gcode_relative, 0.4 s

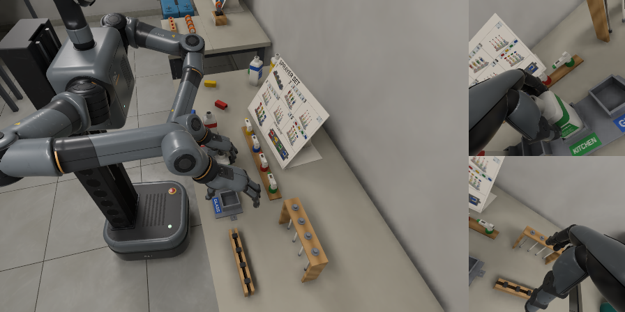R 471 -468 1084, -1 0 -100, 100 0 -1, 96, tips 17 -13 122, 29 106 123, 6 107 125, -18 107 121. L 455 -189 885, -1 1 -100, -99 -16 1, 50, tips 17 -12 124, 26 -79 125, 6 -78 124, -14 -43 56. Base. Camera 444 -873 1720, 5 64 -76, 100 -8 0

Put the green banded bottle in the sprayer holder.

T2 G91 G1 X0.1 Y0.3 Z19.5 A0.0 B0.0 C0.0 S56.3
T2 M100 (thumb) -1.0 11.9 1.0
T2 M100 (index) 0.6 -8.5 0.6
T2 M100 (middle) 0.0 -8.5 1.1
